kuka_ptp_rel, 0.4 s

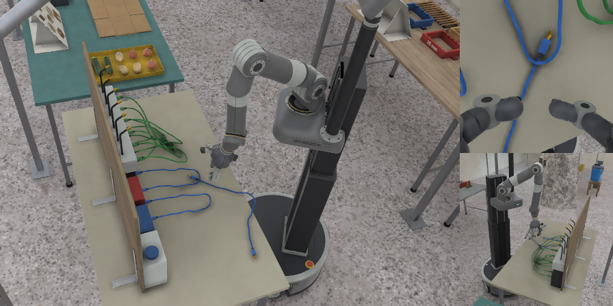R joints -43 49 -4 137 41 -24 93, 394 174 894, 31 -8 -95, 14 -98 12, 27, tips 0 -26 158, 30 123 158, 0 24 160, -30 124 157. Torso joints 943. Base. Camera 231 1498 2454, 5 -68 -73, -98 -17 9

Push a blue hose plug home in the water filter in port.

PTP_REL {A1 -0.11, A2 -0.45, A3 -0.88, A4 -3.07, A5 5.07, A6 9.99, A7 0.79}
GRIP(26.7)
